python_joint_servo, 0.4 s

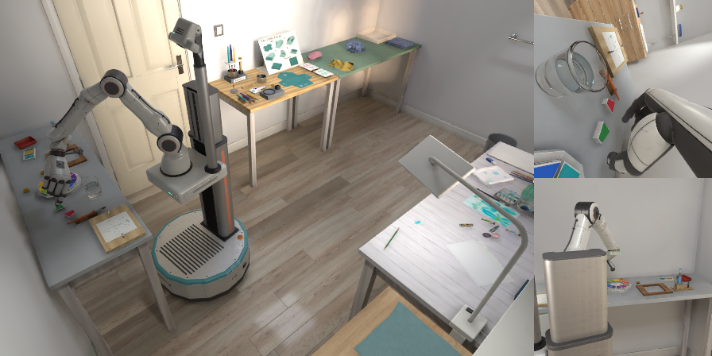R joints 43 26 107 -99 -73 28, 591 -233 75, 57 -7 -82, 17 99 3, 48, tips 21 18 177, 21 114 178, 9 62 106, -14 57 94, -30 56 84. Torso joints 508. Base. Camera 835 1329 1196, -58 -51 -64, -66 75 0
arm.servo_j([0.742, 0.446, 1.874, -1.735, -1.273, 0.492])
arm.gripper.move(0.048)
arm.move_thumb(0.021, 0.018, 0.177)
arm.move_index(0.021, 0.114, 0.178)
arm.move_middle(0.009, 0.062, 0.106)
arm.move_ring(-0.014, 0.057, 0.094)
arm.move_little(-0.030, 0.056, 0.084)
torso.move(0.508)
base.move(0.000, 0.000, 0.000)

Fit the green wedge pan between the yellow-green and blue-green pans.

arm.servo_j([0.741, 0.470, 1.880, -1.728, -1.258, 0.456])
arm.gripper.move(0.038)
arm.move_thumb(0.021, 0.027, 0.177)
arm.move_index(0.021, 0.106, 0.178)
arm.move_ring(-0.014, 0.056, 0.093)
